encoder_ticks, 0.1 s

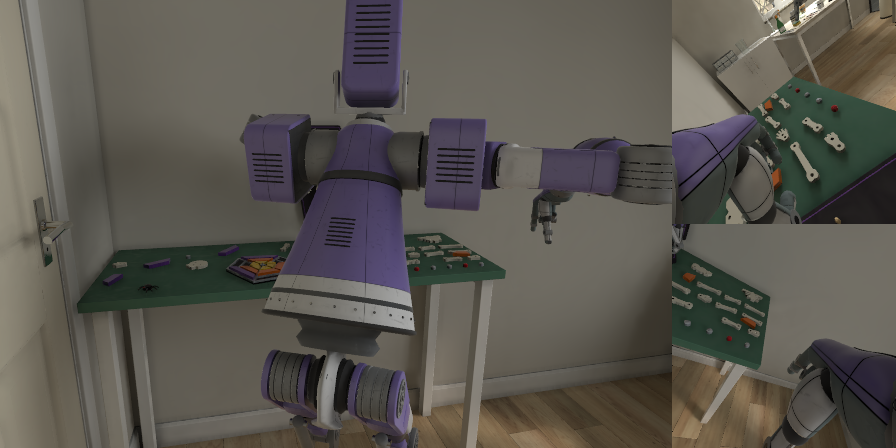R joints 115 113 -90 129 84 -50 8, 360 -406 163, 0 0 -100, 98 17 0, 72, tips 15 -12 123, 15 106 124, 6 44 74, -10 40 66. L joints 129 39 -123 96 123 -31 -38, 515 75 78, -4 -2 -100, -31 95 -1, 23, tips 16 -19 108, 17 -70 107, 6 -44 74, -10 -40 65. Torso joints 405. Base. Camera -866 -209 469, 93 27 -25, 28 -96 1
3357,3335,1024,3520,3004,1478,2141,72,15,-12,123,15,106,124,6,44,74,-10,40,66,3513,2495,648,3142,3446,1700,1619,23,16,-19,108,17,-70,107,6,-44,74,-10,-40,65,405,0,0,2048

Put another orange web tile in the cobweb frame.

3356,3334,1022,3520,3003,1480,2141,72,15,-12,123,15,106,124,6,43,75,-10,40,66,3477,2370,607,2986,3430,1788,1742,21,17,-22,107,17,-71,108,6,-43,75,-10,-40,67,406,0,0,2048
